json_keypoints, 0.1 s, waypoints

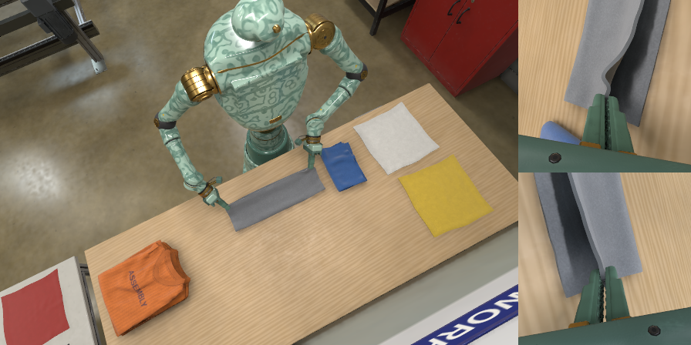R 342 -364 859, 63 37 -69, 74 0 67, 5. L 342 80 860, 62 -38 -68, -74 1 -67, 3. Base. Camera 769 -264 2189, -36 8 -93, 43 90 -9
{"right": {"points": [267.0, -407.5, 941.7, 333.2, -363.6, 850.9, 351.6, -363.6, 867.7]}, "left": {"points": [267.8, 126.1, 941.9, 333.9, 80.3, 852.2, 350.6, 80.2, 867.3]}, "base": [0.0, 0.0, 0.000]}

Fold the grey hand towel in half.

{"right": {"points": [257.3, -408.7, 921.2, 325.6, -364.5, 831.9, 344.9, -364.7, 850.7]}, "left": {"points": [259.0, 126.7, 923.7, 328.6, 81.1, 836.7, 343.3, 80.9, 850.8]}, "base": [0.1, 0.3, 0.000]}
